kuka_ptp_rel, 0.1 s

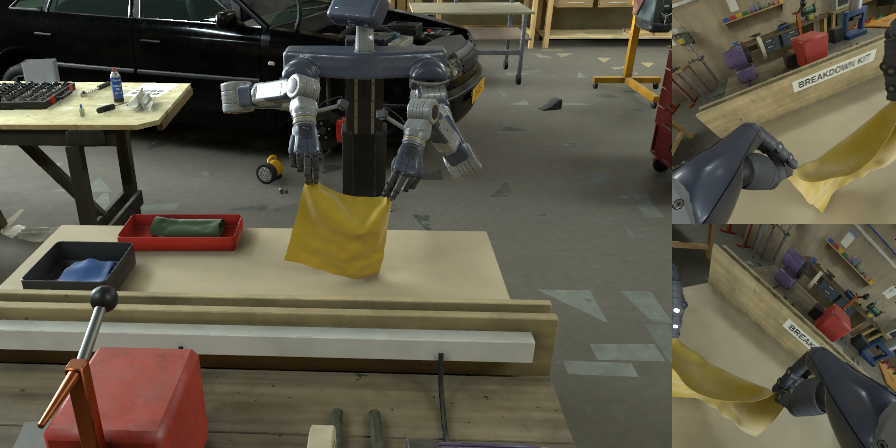R joints 29 103 -79 70 76 -75 38, 642 -125 1130, 0 1 -100, 100 9 0, 0, tips 13 41 125, 23 48 125, 4 51 126, -10 43 56, -22 42 51. L joints 16 68 -37 78 40 -89 39, 629 74 1085, 0 -34 -94, -100 0 0, 0, tips 14 -44 124, 26 -47 125, 6 -51 126, -10 -42 56, -22 -42 51. Torso joints 581. Base. Camera 2216 21 1744, -90 -5 -43, -5 100 -1

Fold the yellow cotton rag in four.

R: PTP_REL {A1 0.37, A2 -0.65, A3 0.48, A4 -0.18, A5 0.63, A6 0.43, A7 -1.72}
L: PTP_REL {A1 -0.05, A2 1.11, A3 -0.11, A4 -1.12, A5 0.77, A6 -0.28, A7 -2.52}
L: GRIP(0.4)
